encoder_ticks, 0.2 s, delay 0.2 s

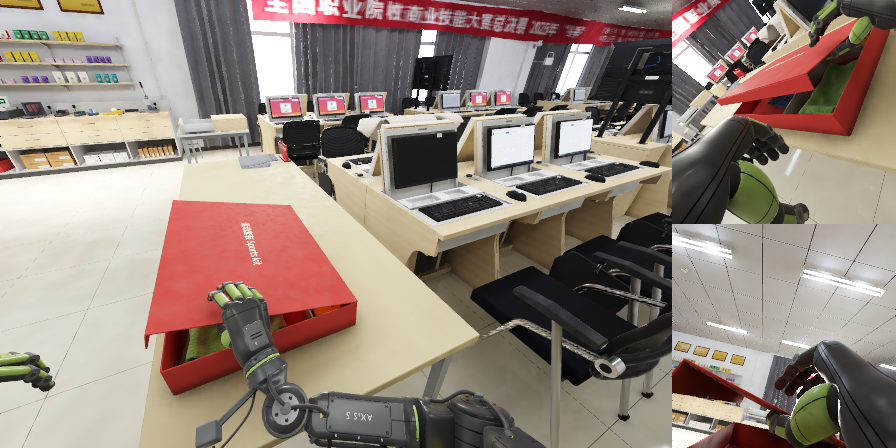R joints 42 10 -76 100 -67 -50 113, 489 161 167, 74 63 -24, 36 -6 93, 24, tips 15 27 124, 21 66 125, 4 67 125, -13 67 121, -27 69 109. L joints 83 114 -85 128 105 -37 -19, 349 394 153, 24 -9 -97, -88 41 -26, 59, tips 15 -10 125, 21 -84 126, 4 -84 125, -12 -85 121, -27 -87 109. Torso joints 335. Base. Head -9 30. Camera 110 -11 549, 86 -13 -50, -15 -99 0
2524,2159,1179,3186,1285,1483,3338,24,15,27,124,21,66,125,4,67,125,-13,67,121,-27,69,109,2993,3349,1083,3504,3244,1630,1836,59,15,-10,125,21,-84,126,4,-84,125,-12,-85,121,-27,-87,109,335,0,0,2048,1949,2387

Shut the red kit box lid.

2524,2161,1172,3178,1287,1491,3330,22,15,28,124,21,67,125,4,67,125,-13,67,121,-27,69,109,2993,3349,1084,3504,3244,1630,1836,60,15,-9,125,21,-83,126,4,-84,125,-12,-86,121,-27,-88,109,335,0,0,2048,1949,2389
